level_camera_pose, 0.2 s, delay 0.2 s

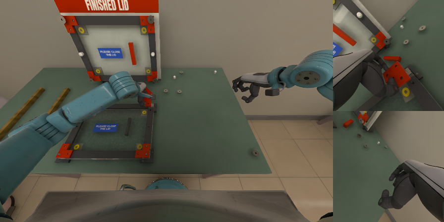R 317 360 333, 0 100 0, -31 0 95, 19, tips 17 24 106, 17 71 108, 6 44 74. L -115 432 368, 0 100 1, 0 1 -100, 15, tips 18 -26 107, 17 -66 108, 6 -45 63. Base. Head 0 55. Camera 500, 0 82 57, 100 0 0
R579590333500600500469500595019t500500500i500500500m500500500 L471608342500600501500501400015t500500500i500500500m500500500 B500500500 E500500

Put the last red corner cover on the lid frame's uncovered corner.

Ri500501500 L473614341500600501500501400000t500492496i502509496 E501500
